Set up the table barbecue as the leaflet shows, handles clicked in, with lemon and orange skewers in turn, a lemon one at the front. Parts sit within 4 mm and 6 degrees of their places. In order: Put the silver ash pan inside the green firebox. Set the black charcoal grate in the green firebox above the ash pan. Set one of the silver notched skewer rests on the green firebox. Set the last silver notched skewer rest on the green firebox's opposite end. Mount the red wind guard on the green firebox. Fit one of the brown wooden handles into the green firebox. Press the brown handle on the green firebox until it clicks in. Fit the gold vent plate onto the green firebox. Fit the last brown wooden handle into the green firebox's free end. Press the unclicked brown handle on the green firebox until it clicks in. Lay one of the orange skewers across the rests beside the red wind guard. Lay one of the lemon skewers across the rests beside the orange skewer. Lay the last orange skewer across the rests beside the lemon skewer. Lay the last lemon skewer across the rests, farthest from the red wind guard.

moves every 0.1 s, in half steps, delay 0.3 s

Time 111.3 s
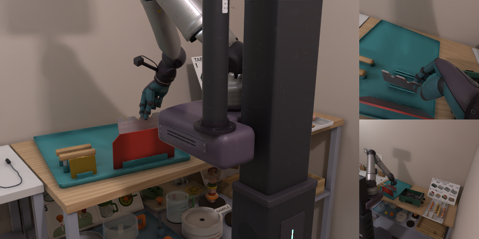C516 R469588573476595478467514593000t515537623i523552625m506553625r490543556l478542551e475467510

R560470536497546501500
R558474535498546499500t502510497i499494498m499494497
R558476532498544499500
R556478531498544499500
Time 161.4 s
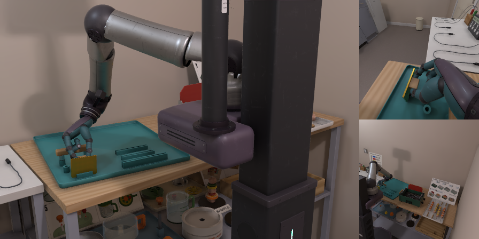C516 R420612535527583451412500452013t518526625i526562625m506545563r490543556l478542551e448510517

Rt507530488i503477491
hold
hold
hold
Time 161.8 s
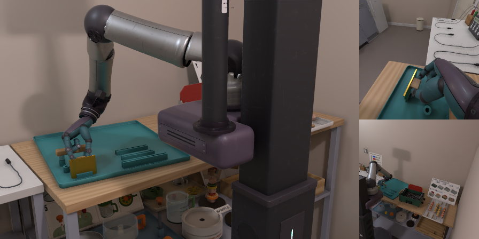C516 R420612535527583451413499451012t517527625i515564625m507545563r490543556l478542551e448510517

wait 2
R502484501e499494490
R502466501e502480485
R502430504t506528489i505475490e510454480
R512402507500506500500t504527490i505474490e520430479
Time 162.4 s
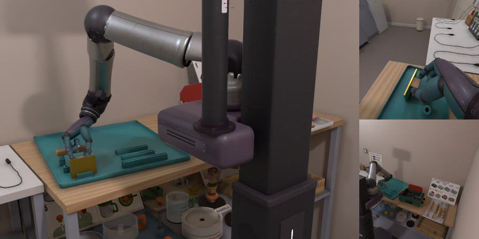C516 R420612535527583451413499451012t517528624i515565625m507545563r490543556l478542551e448510517

R538394514500518500500e529414480
R567404520500532500500t499526490i502473489e537410485
R590424524500542500500e542416493
R601440526500546500500e542426500
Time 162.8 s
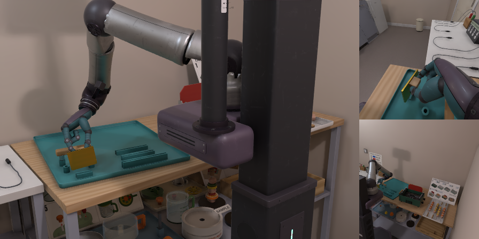C516 R420603536526583451412499452011t521529624i517566626m507545563r490543556l478542551e450504514

R604450525500546500500e542436504
R604452525500546500500e542440504
R604454525500546500500e543446507
R604456525500546500500t499526490e543450510
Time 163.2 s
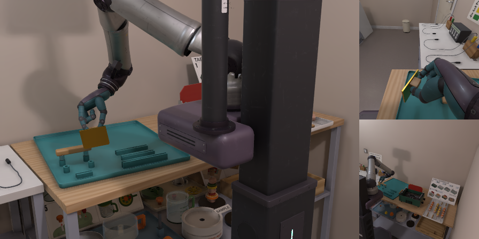C516 R435587540512583446403499477011t520529624i515565625m507545563r490543556l478542551e458486513

R602458524501546498500e543454510
R599462525501546498500e542458511
R597466526500546500500e540464515
R596470527500546500500t499526490i505473489e540470519
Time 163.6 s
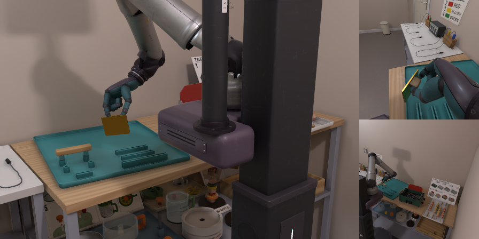C516 R450580544498584445400499502011t520529624i515566625m507545563r490543556l478542551e464479514

R595472529500546500500e537474520
R593476528500548500500e536478522
R591480527500548500500e532482524
R588482528500546500500e530486528
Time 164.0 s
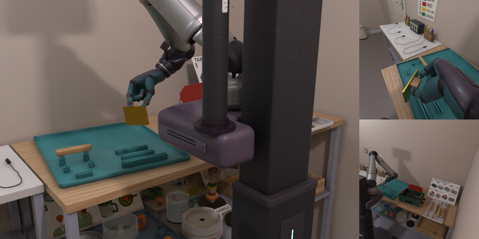C516 R466574549483584448405499530011t518529624i516566626m507545563r490543556l478542551e472472516

R587486529501546498500e528490531
R587488529501546498500t506526491i502472488e528494531
R586490528501546498500e527496533
R585490530500546500500t507526490i504473489e527498533
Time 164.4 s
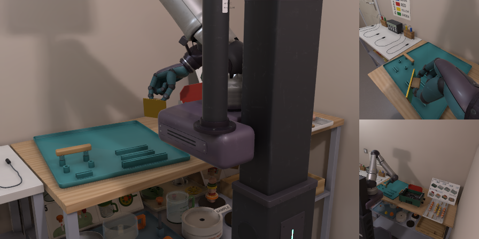C516 R483570555467584457420499559011t513530624i518566626m507545563r490543556l478542551e479468522

R583490529500548500500e527498533
R583492529500548500500e527498533
R583492529501548498500e527500533
R583494529501546498500t502527490e525502532
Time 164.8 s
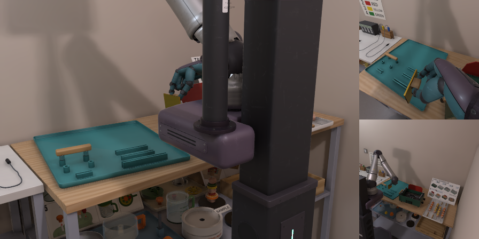C516 R496569560458584467437499578012t515528624i515565625m507545563r490543556l478542551e483467526

R578498529501546498500e523506532
R577502528500546500500
R576504529500548500500
R575508531500548500500
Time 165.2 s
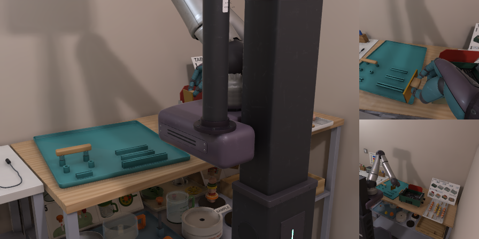C516 R510568566450585481462499593011t517529624i515565625m507545563r490543556l478542551e488467532

R572510532501548498500e512516531
R567514531501546498500
R566516533501546498500
R564520534501548498500
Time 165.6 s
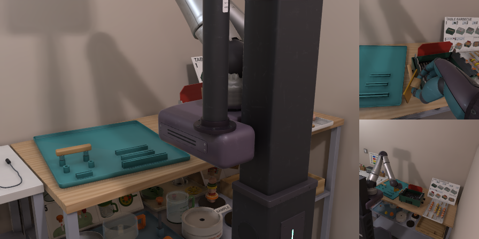C516 R523569572447585496490499600011t516529624i515565625m507545563r490543556l478542551e492469539

R564522534501548498500t501527490
R561526535501548498500e496528530
R559528533500548500500e491532530
R558528535500548500500
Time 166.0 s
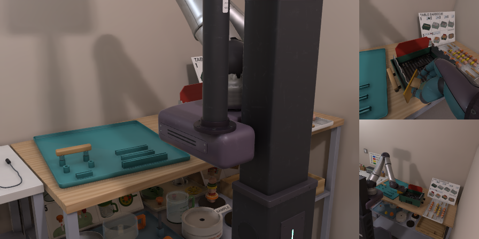C516 R535572579448585511519498598011t516529624i515565625m507545563r490543556l478542551e494472544

R558528535501548498500
R558530535499548497500
R554536535499546497500
R547542535500542500500
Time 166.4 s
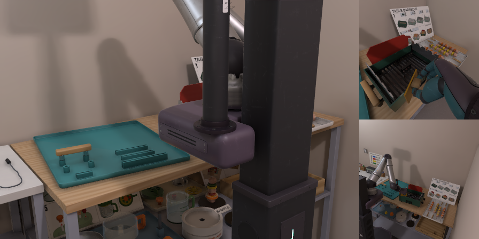C516 R546577586454585526546498589011t515529624i515565625m507545563r490543556l478542551e494477550

R529544529501530498500
R514542520501518498500
R501528510
R499512502500502500500
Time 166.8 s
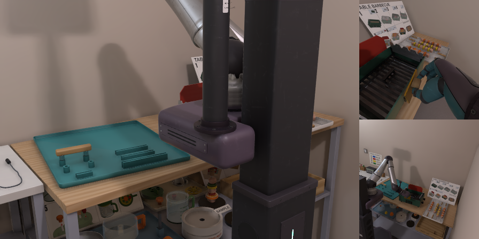C516 R556583593463585537569498572011t515529624i515565625m507545563r490543556l478542551e492484554

hold
R501498498
hold
hold
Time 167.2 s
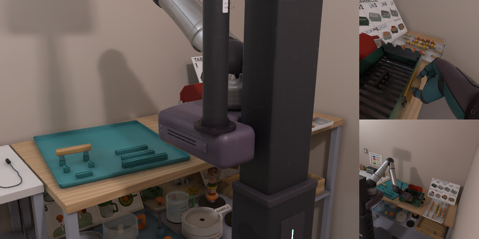C516 R557589596467586540574498567011t514529624i515565625m507545563r490543556l478542551e490489557

hold
hold
R498500499
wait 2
R501498498
hold
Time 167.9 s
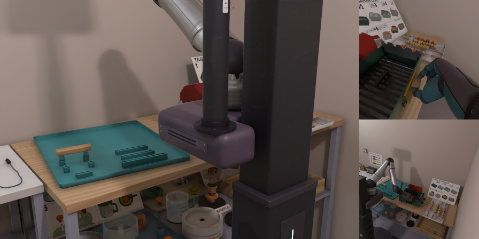C516 R557589596467586540574498567011t514529624i515565625m507545563r490543556l478542551e490489557

hold
R503500499502502504500
R503500499505502510500
R502504501507504519500
R502506501511506525500
R502506501511506525500
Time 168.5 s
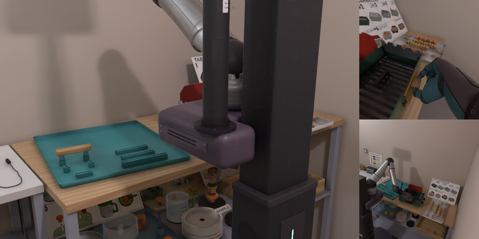C516 R557589596467585540574498567011t514529624i515565625m507545563r490543556l478542551e490489557

R502504501507504519500
R501500498504502512500
hold
hold
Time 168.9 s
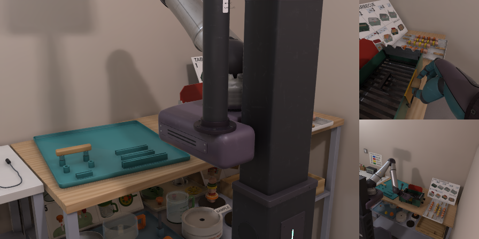C516 R557590596458578546576504564011t514529624i515565625m507545563r490543556l478542551e496490561

R501498498
hold
R500500500
R499502502499500502500t505527490
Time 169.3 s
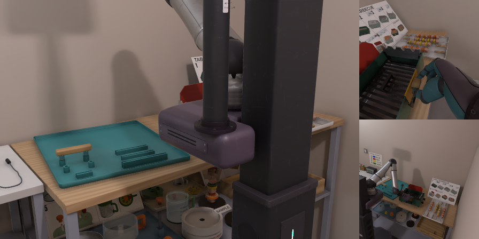C516 R556590597454575547577507564011t514529624i515565625m507545563r490543556l478542551e499490562

R498506503500500504500
R498508503
R499510502
R500512500
R502510501503500499500
R504508500504500498500
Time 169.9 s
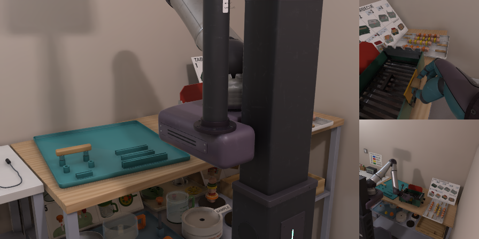C516 R556591597453575547577508564011t515529624i515565625m507545563r490543556l478542551e500491563

R503506499507500492500
R497506493510500487500
R495508492510500487500
R495510492
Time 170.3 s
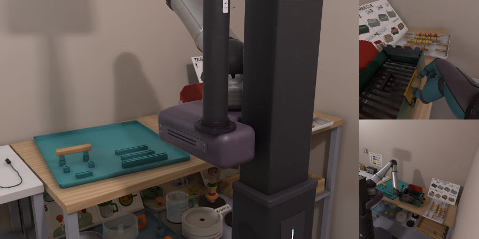C516 R556593598453574548577507564011t515529624i515565625m507545563r490543556l478542551e500494565

R498512496503500495500
R499512497
R499512497
R499512497
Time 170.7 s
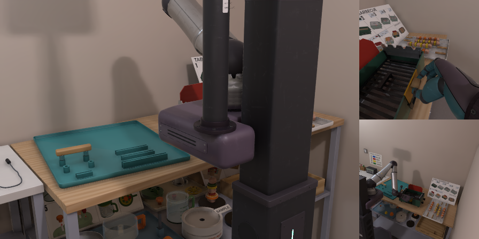C516 R556595597458575551577499564011t515529624i515565625m507545563r490543556l478542551e497498566

R499514497498500499500
R501514498
R501512498
R501512498
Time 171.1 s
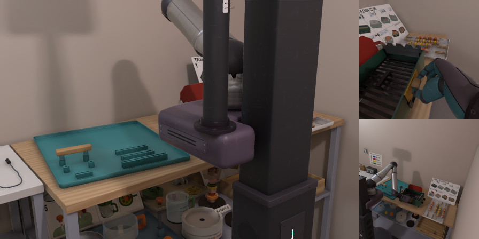C516 R555597597459575552577498564011t515529624i515565625m507545563r490543556l478542551e496500567

R501512498t503527490
R501512498498500499500
R501512498
R500512500
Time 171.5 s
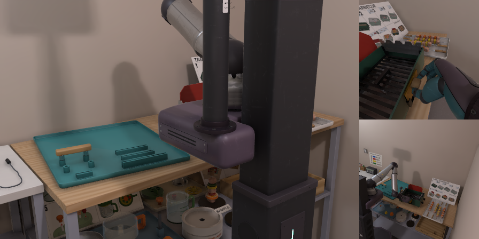C516 R555600597459576551577498564011t515529624i515565625m507545563r490543556l478542551e496503568

hold
R501504498
hold
hold
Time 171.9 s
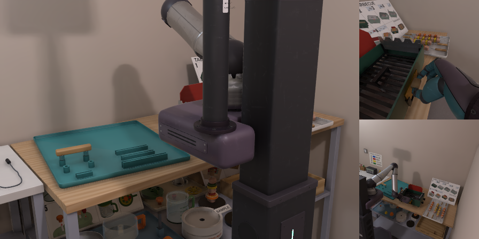C516 R555603597460576550577498564011t515529624i515565625m507545563r490543556l478542551e496505569

hold
Rt502517495i503483494
Rt500503499i500497499
Rt500498500i500502500
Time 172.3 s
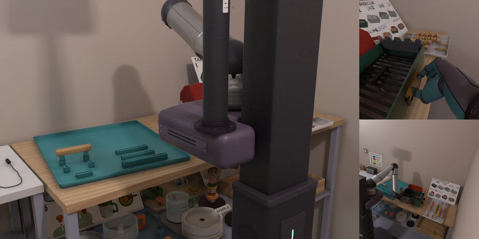C516 R555603597460576550577498564012t515528624i516565625m507545563r490543556l478542551e496506569

Rt500497500i500504500
Rt500493500i500507500m500500502r500499501l500499501
Rt501492500i500507500m500499506r501497503l500500503
R501498498t500495500i499503500r500498506l500499504
Rt500499500m500500506l501497504
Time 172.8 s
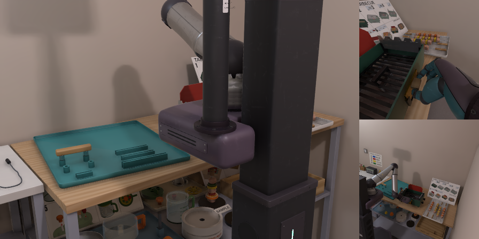C516 R555603597460576550577498564016t515525624i516569625m507545563r490543556l478542551e496506569

Rm500500506r500500503l501498505
Rr500500502
Rr500500502
Rr500500502l500500502
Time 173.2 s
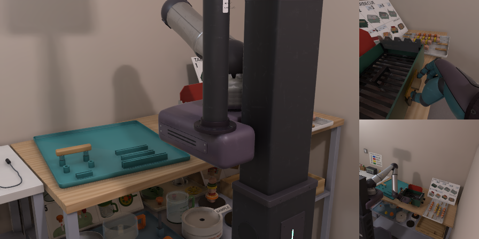C516 R555603597460576550577498564024t515520624i515573625m507544570r490540561l478539556e496505569

Rr500500502
Rr500500502
R501494498l501500500
R501484498m500500501r500500501
R502466497
R505444491
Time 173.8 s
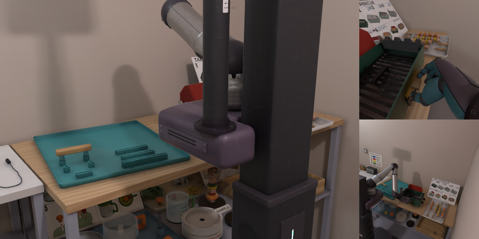C516 R555603597460576550577498564023t515520624i515573625m507544574r490540565l478539560e496505569

R509432489
R510438487
R506456490
R504478493
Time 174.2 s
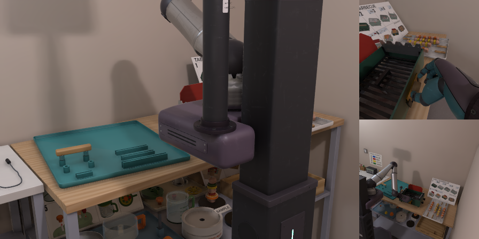C516 R556596597460576550577498564023t515520624i515573625m507543574r490540566l479539560e496501567

hold
hold
hold
Rt500498501i501503501m499500502
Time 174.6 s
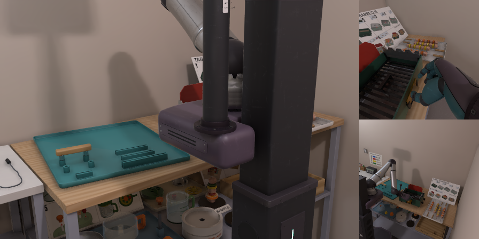C516 R557589595460577550577498564023t515520624i515573625m507543574r490540566l479539560e496492562

Rt500489502i502512502m499503517
Rt500478501i505522501m498521540
Rt500473498i504525498m498544546
Rt500479497i506520497m501553531
Rm502542510
Ri503504499m502523500
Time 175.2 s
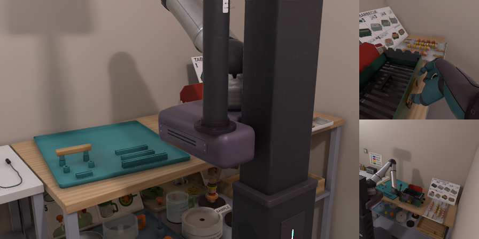C516 R557589595460576550577498564043t515509626i517586627m505547595r490540566l479539560e496492562

hold
Ri501500500
Rt500506501i501497501m500496500
R491496499497498498500t500516501i500485501m500488500
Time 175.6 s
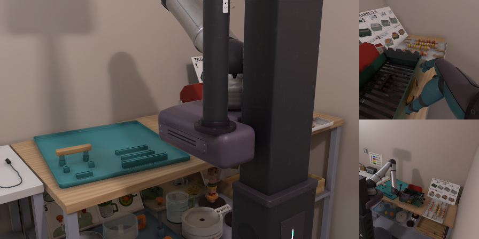C516 R557589595460576550577498564096t515488623i523606624m506603626r490540566l479539560e496492562

R477492500495494497500t500515501m500488500
R446482500489486491500t500512500i500489500m500488500
R419476502484478488500t500512500i500489500m500488500
R396470502480470483500t500514500i500488500m500488500
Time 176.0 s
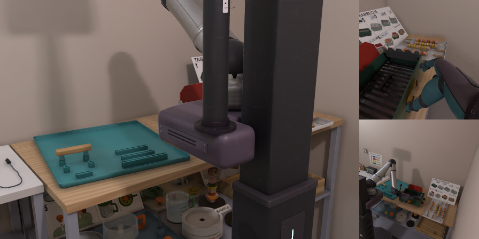C516 R556589595460577550576498564090t515495624i524600626m506601625r490540566l479539560e496492562

R384468502478468482500t500513500i500489500m500488500
R378468501476466481500t500510500i500489500m500488500
R374470499477466479500t501500500i500499500m500499500
R374474496480466479500t501508498i500494499m500496499r500500499l500500499
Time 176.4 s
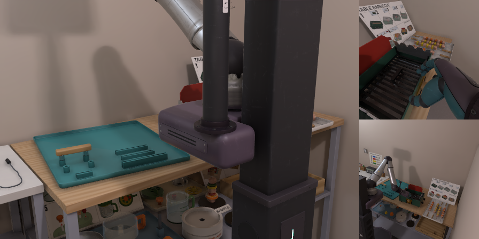C516 R544586596460583538568500573056t515512624i523583626m506585625r490540566l479539560e486484550

R371478492483466478500t500500499i500498500m500499500r500500501l500499500
R369484489485466475500t501511498i500492499m500492499r500500499l500500499
R368488483488466474500t500497501i500501500m500499500r500500501l500500501
R369492477493468473500t500508499i500495499m500496499r500501499l500501499
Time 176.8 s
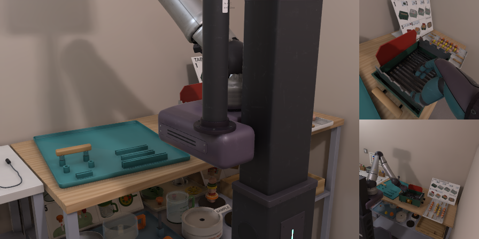C516 R522581595465592518552503585041t515521624i523575625m506577625r490540566l479539559e478471526

R371496473496468472500t499496501i500501500m500500501r500500501l500500501
R371502469499468471500
R373504467500468472500e544472496
R373506463505468473500e511492493
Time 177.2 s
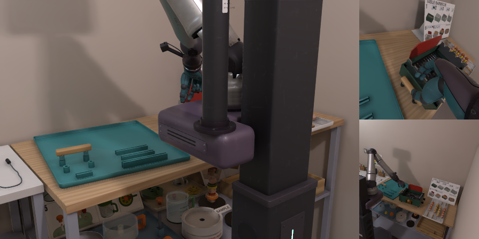C516 R496579591479598504532503595028t515527623i523569625m506571624r490540565l478539559e483461507

R374510457507468474500e479508485
R375514452508466475500e461518476
R377516452512468477500
R379518448513468478500
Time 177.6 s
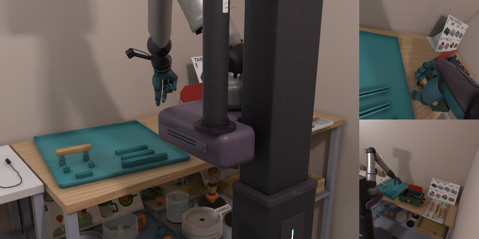C516 R474580586497600503513498599034t515523624i523571625m506572626r490540566l478539560e487458506

R380518444517468480500
R383520443520468482500e437544446
R385522440524466484500e435552437
R386526438524466487500e435558430
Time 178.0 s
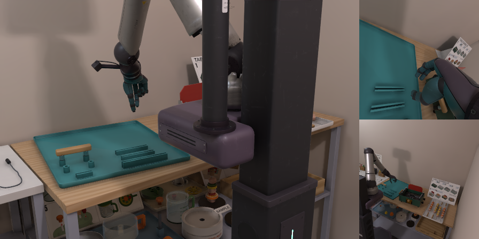C516 R455583578509599509495491600034t515523624i523571625m506572626r490540566l478539560e480462502

R388526434526466488500
R389530435528466489500
R392534435527468490500
R408550444524472491500e446582439
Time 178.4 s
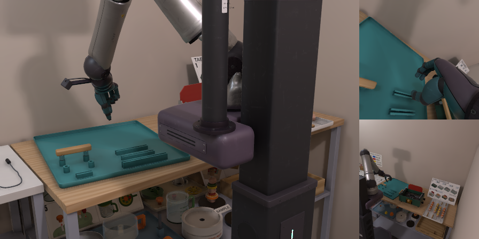C516 R434587569516596525474480594034t515523624i523571625m506572626r490540566l478539560e469470492

R426568455520476494500
R455570470
R479558485507492500500
R496534495
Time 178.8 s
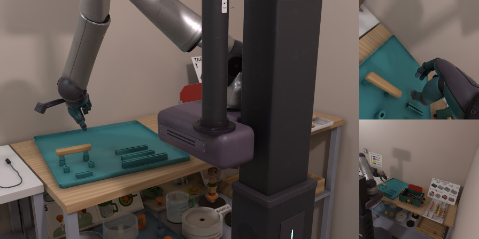C516 R415593558517589543455469583034t515523624i523571625m506572626r490540566l478539560e460482481

R503516499
hold
hold
hold
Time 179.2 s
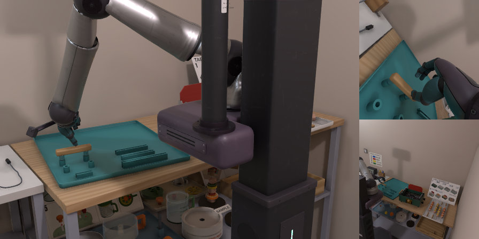C516 R408604555515586549449465578034t515523624i523571625m506572626r490540566l478539560e453494477

hold
hold
R504496500
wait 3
R504514500497500501500
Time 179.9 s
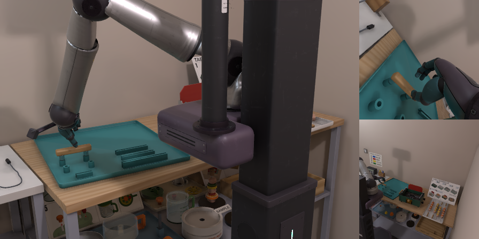C516 R409604555515586549449464578034t515523624i523571625m506572626r490540566l478539560e453494476

R504530500496498502500
R504542500
R503540499
R503526499
R503514499
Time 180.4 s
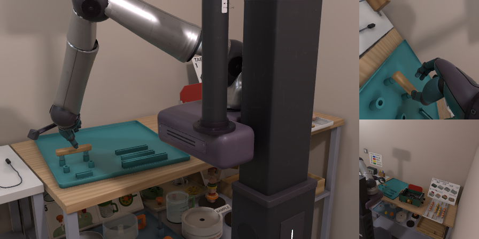C516 R409606555514587548449465578034t515523624i523571625m506572626r490540566l478539560e452495477

hold
Rt500505501i500497501m500495500
hold
Rt500505500i500496500m500494500
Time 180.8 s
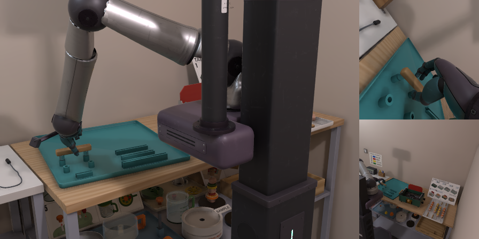C516 R409612555514587548448465578034t515523624i523571625m506572626r490540566l478539560e450500477

Rt500507500i500494500m500494500
Ri500494500m500494500
Rt500505500i500494500m500494500
Rt500500499i500494499m500499499
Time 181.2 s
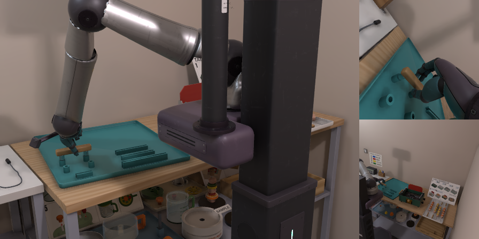C516 R409612555514587548448465578025t515527625i523568626m506567626r490540566l478539560e450500477

Rt501506498i500497499m500497498r500500499l501500499
Rt501512497i499496499m500496498r500500497l501500498
R503498499t501514496i499496498m500494498l501500497
Ri499495498r500500497
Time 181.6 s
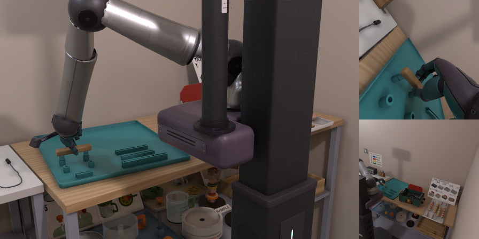C516 R409612555514587548448465578018t515530625i524562626m506563626r490540566l479539560e450500477

Rt501512497r500500497l501500497
Rt501511497r500500497
Rr500500497l500500498
Rr500500497l500500498
hold
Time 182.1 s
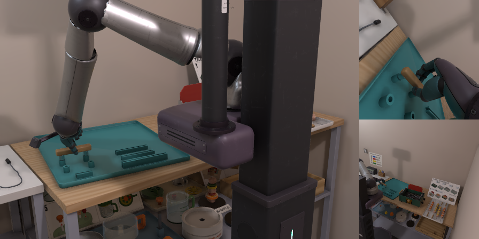C516 R409612555514587548448465578016t515531625i524563625m507562626r490540562l479539556e450500477

Rr500501498l500501498
hold
R503494499
R504484498r500501499l500501499
R505466496e512476491
R511436493500496500500
R520410491500492500500r499501499l500501499
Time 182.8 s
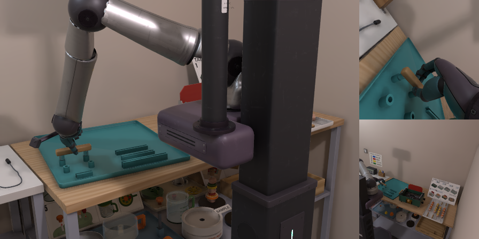C516 R409612555514587548448465578016t515531625i524563625m507562626r490540558l479540552e450500477

R535406496500478500500
R547422503498466499500
R556448508498460496500r500502499e543440503
R558466512498458496500e538434553
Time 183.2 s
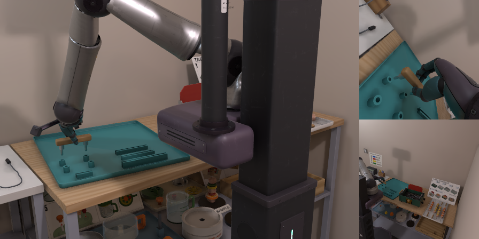C516 R410600554512587548446465576016t515531625i524562625m507562626r490542557l478541551e454492475

R557474514498456496500e540430592
R557474514497454498500e545430607
R558474512497452498500e551438605
R558472512498452496500e556446601
